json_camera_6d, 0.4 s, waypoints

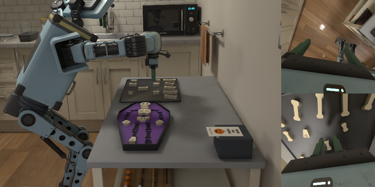R 73 -85 1802, 3 95 30, 1 30 -95, 30. L -269 -487 2272, 3 95 31, 32 29 -90, 110. Base. Camera 555, -3 -95 -31
{"right": {"position": [0.073, -0.085, 1.802], "rotation": [0.999, -0.035, -0.003, 0.008, 0.301, -0.953], "gripper": 0.030}, "left": {"position": [-0.269, -0.487, 2.272], "rotation": [0.948, -0.126, 0.291, 0.316, 0.286, -0.904], "gripper": 0.110}, "base": [0.000, 0.000, 0.000]}

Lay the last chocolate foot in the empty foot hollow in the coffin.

{"right": {"position": [0.086, -0.097, 1.887], "rotation": [0.975, 0.032, -0.222, -0.221, 0.310, -0.925], "gripper": 0.030}, "left": {"position": [-0.269, -0.487, 2.272], "rotation": [0.948, -0.127, 0.291, 0.316, 0.285, -0.905], "gripper": 0.110}, "base": [0.000, 0.000, 0.000]}
